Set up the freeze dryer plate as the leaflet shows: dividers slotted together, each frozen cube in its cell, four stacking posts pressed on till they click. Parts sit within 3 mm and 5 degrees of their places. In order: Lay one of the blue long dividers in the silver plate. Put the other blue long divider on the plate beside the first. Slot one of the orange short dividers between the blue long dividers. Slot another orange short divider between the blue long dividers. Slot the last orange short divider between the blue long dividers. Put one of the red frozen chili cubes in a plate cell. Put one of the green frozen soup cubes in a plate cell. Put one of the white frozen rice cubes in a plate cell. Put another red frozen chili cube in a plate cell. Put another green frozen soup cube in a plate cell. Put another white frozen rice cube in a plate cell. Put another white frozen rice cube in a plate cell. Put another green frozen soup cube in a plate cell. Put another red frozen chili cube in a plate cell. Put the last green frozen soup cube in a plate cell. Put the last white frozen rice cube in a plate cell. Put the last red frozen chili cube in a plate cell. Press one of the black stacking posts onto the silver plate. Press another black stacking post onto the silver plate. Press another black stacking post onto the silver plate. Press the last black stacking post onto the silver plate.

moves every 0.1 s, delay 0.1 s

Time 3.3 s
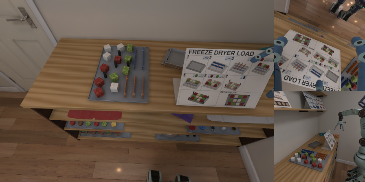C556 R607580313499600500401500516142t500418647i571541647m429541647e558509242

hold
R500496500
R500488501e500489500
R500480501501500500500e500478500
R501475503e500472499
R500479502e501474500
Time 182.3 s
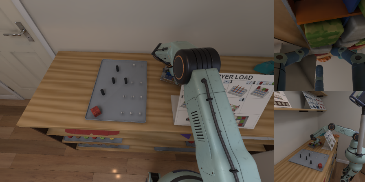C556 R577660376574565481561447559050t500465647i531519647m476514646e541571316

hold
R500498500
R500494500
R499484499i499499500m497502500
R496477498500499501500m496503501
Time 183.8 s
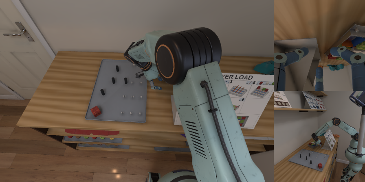C556 R533651360562578494548468581054t500465647i530518647m470517647e524550302

R451500481497489507500
R450501481497489507500
R450501482497489506500
R450501482498488506500
R451501482498488506500
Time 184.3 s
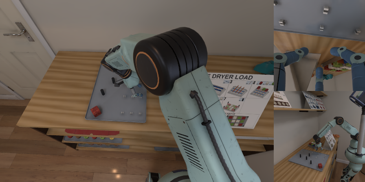C556 R505651350553585503532477592054t500465647i530518647m470517647e513545293

R451501481498488506500
R450501481498488505500
R450500481499488505500
R451501482499488505500
R451501482499487505500
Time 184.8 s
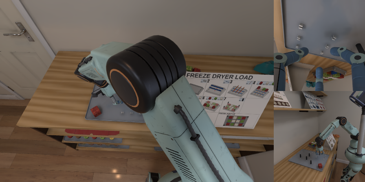C556 R477652340543590512512482598054t500465647i530518647m470517647e503544285

R450501481500487505500
R451502481500488504500
R454503483500488504500
R459505485500489503500
R473510490500493502500
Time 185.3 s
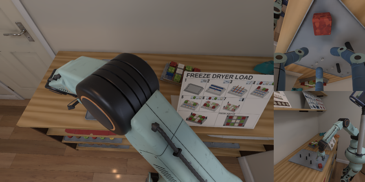C556 R451653331533592520490482598054t500465647i530518647m470517647e492548277

R487515495500497502500
R496511499
hold
R500500500
hold
hold
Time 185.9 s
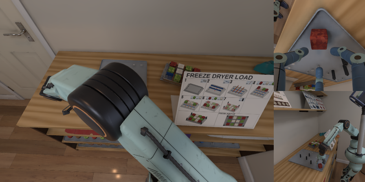C556 R445658329530593522486482597054t500465647i530518647m470517647e488551276

R500507500501499500500t500499500i501500500m498501500
R501513499
R500515499
R500513500500499499500
R500508500
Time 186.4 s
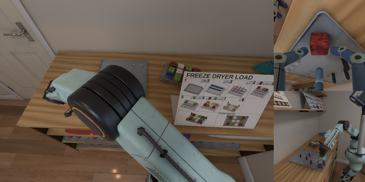C556 R445663329530593523485481597056t500464647i531518647m468518647e487553276

R500502500500500500500
hold
hold
Rt500505500i495497500m505497500
hold
Rt500505500i495497500m505497500
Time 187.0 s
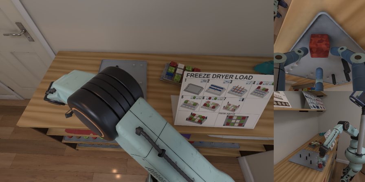C556 R445664329530593523485481597055t500465647i531517647m469518647e486555277

Rt500501499i498499499m502499499
Rt500513496i484491494m515491494
Rt500523490i471483484m527484485
R500499500t500528487i467480479m531482480
R500489499t500524489i476478483m518490489
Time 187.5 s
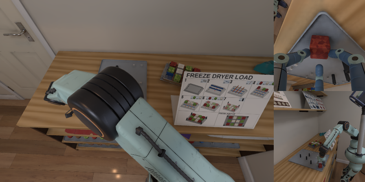C556 R445664329530593523485481597034t500471646i521518646m485509642e486555277

R501477500t500520493i489475491m501499502
R502465501t500514496i503475498m488507511
R506459503500499500500t500510497i507478500m484509511
R520470512499497499500t499509497i506484500m485510508
R535484521499495499500t500508498i502489499m489506505
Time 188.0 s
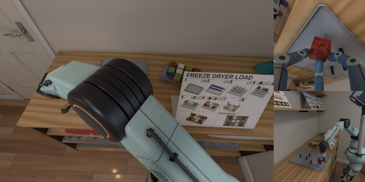C556 R446650329530593523484481597027t500470647i519517646m493504640e491547274

R543494526499494499500t500506498i498492498m492505503
R544498527499494498500t500505498i497494498m494503502
R544500527499494498500t500504498i497495498m495503501
R543500526499494498500t500503499i496496498m496502501
R544500526499494498500t500504499i494495498m499500501
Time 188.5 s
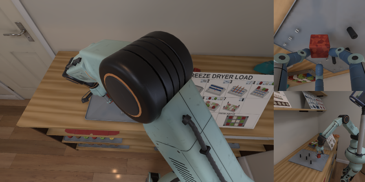C556 R468646342529593524473484595040t500470647i527516647m480512645e504538279

R543500526499494499500t500508498i490492496m505497499
R544500526499494499500t500512496i485489494m510494496
R544499526499494498500t500512496i486488494
R543499526499494498500t500509497i490489495m503498498
R543500526499494498500t500507498i495489497m497502501
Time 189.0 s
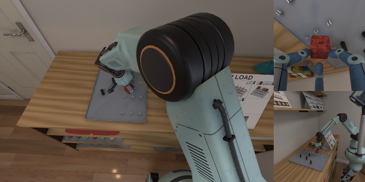C556 R493646357528592525462487591034t500471646i523517646m486508642e516535285

R544500527499494498500t500505499i498490498m494504503
R544499527500494498500t500504499i499492499m493504503
R544500526500493498500t500504499i499494499
R543500525499493498500t500504499i498496499m496502502
R543500526499494498500t500503499m497502501
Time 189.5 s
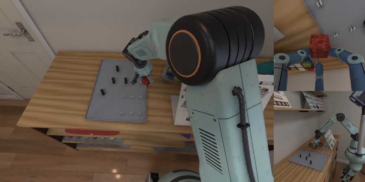C556 R517646372528592527450490586040t500470647i526516647m480511645e528535291

R543499526500494498500
R543499526500494498500
R543500526499494498500t500505498i495495498m501500499
R540501524499495498500t500507498i493493497m504498499
R535503521500495499500i491492497
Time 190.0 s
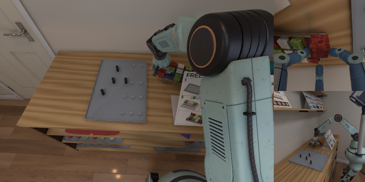C556 R541646386527592528440493580042t500470647i527516647m477513646e539539298

R524509514500496499500t500509498i489491496m506496498
R513512508i490491496
R504509503t500507498i494491497m501499499
Rt500505498i497492498m497502501
Rt500504499i498493499m495503502
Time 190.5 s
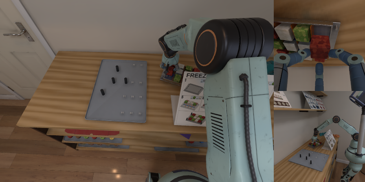C556 R552650393527592529436495577036t500471647i524517647m484509644e544544303

Rt500504499i498494499m495503502
R500500500t500503499i498496499
Rm497502501
R500501500t500503499
R500508500
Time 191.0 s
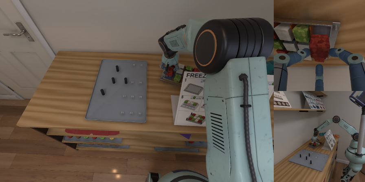C556 R552651393527592529436495577042t500470647i526516647m478513646e544544303

R501516499500499500500t500505499i495495498m501499500
R501519499i494494497m503498499
R500516500t500506498i493494497
R499515500t500505498i495494498
R500514500t500504499i497495499m499500500
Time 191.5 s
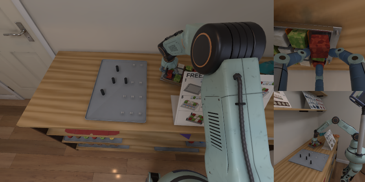C556 R552658393527592529435495576040t500470647i525516647m479512645e544548305

R500508500i498495499m498501500
Rt500504499i497494499m499501500
hold
R500500500
Ri495494498
